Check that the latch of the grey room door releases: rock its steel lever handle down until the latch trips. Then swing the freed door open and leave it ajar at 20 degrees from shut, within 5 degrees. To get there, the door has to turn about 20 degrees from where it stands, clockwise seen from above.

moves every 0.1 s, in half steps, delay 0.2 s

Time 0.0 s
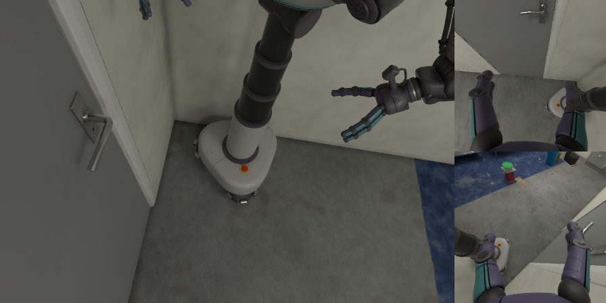C564 R482603369546559434430479432083t500450596i508549597m492549597e473549444 L562605317421561493504515599083t500550596i508451597m492451597e570534341

hold
R500504500 L500504500
R500516500e500518500 L500516500e500518500
R500532500e501534501 L500532500e500534503
R500546500e500546500 L500546500e501546499
R501554501e496550498 L501554501e503548492
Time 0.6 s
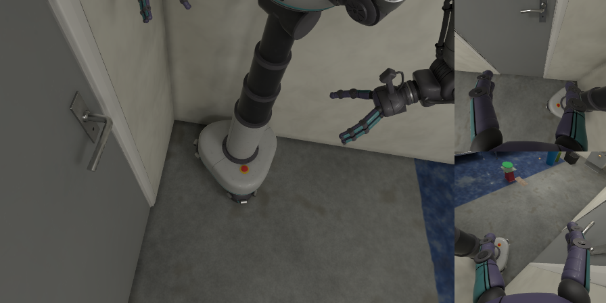C564 R482606369546559434430479432083t500450596i508549597m492549597e472550444 L562608317421561493503515599083t500550596i508451597m492451597e570535340

R500552500e496548498 L501552501e503548492
R500542500e500542500 L500542500e499542499
R500538500e501540501 L500538500e499540501
R501540501e500540500 L500540500e500542500
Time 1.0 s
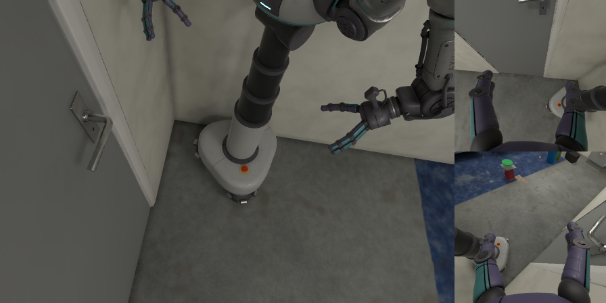C564 R482617369546559434430479432083t500450596i508549597m492549597e472560444 L562619317421561493503515599083t500550596i508451597m492451597e571545339

R500540500e500540500 L500540500e500542500
R500532500e504536502 L500532500e497536508
Re506522503 Le497524511
hold
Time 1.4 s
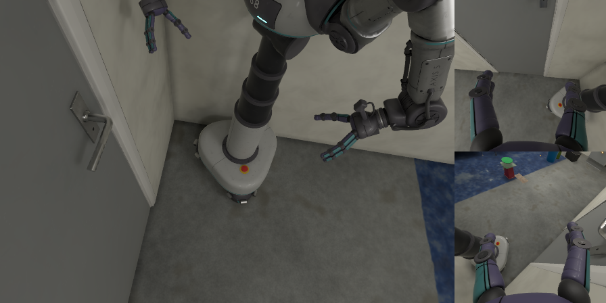C564 R482625369546559434430479432083t500450596i508549597m492549597e472569444 L562627317421561493503515599083t500550596i508451597m492451597e570554339

L501500501
L500502500
R500502500
L499500499t500499500i500501500m500501500
